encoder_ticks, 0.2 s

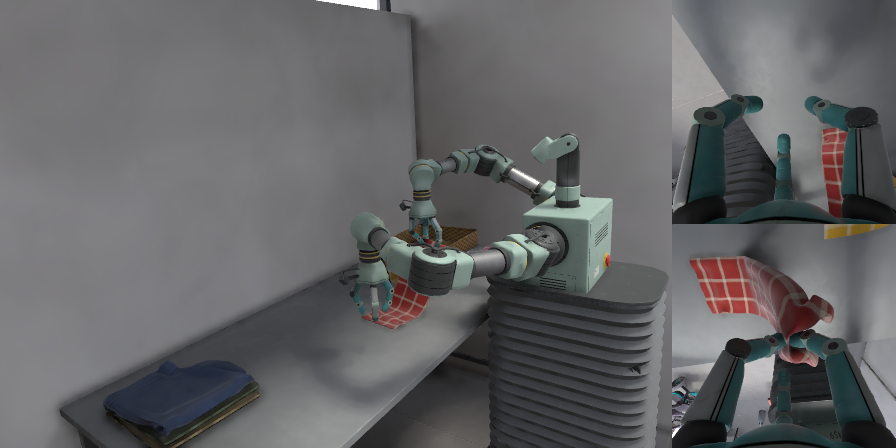R joints 120 4 -103 81 -90 102 -9, 474 49 1012, 0 1 -100, -65 -76 -1, 35, tips 0 -5 144, 9 9 146, -50 29 147. L joints 117 77 -106 107 -123 121 0, 400 453 929, 0 -1 -100, 98 20 0, 55, tips 0 35 147, 31 -18 146, -31 -18 146. Torso joints 254. Base. Camera -368 1459 1492, 64 -73 -24, -76 -64 -8
3418,2094,872,2975,1025,3205,1945,35,0,-5,144,9,9,146,-50,29,147,3383,2921,842,3269,654,3427,2051,55,0,35,147,31,-18,146,-31,-18,146,254,0,0,2048

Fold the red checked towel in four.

3461,2096,888,2978,1045,3241,1998,20,0,2,140,-2,-1,139,-51,29,147,3383,2921,842,3269,654,3427,2051,55,0,36,147,31,-18,146,-31,-18,146,254,0,0,2048
